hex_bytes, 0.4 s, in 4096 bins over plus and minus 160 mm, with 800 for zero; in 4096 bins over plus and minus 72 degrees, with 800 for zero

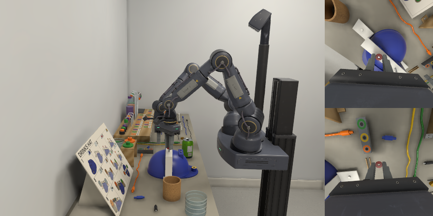R -13 581 1654, 1 100 0, 5 0 100, 20. L 42 493 1328, 0 100 -1, -60 1 80, 21. Base. Camera 648, 0 22 98, 100 -2 0

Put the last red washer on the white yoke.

800800800800800800D6E802802885800800800D4D800800800
